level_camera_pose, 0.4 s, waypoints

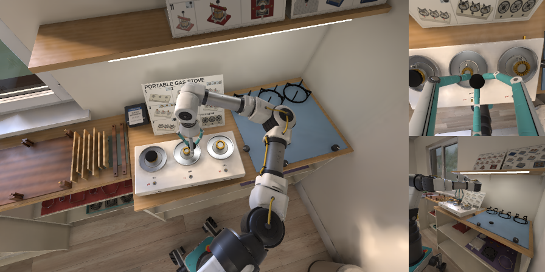R -61 811 405, 0 100 0, 91 0 -41, 33, tips 0 -22 198, 20 11 198, -20 12 199. Base. Head -39 60. Camera 1764, 0 87 49, 100 0 0
R485703351500600500591500459033t500500500i500500500m500500500 B500500500 E500500

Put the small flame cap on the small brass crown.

R477702350500600500591500459018t500514496i481489493m520488493
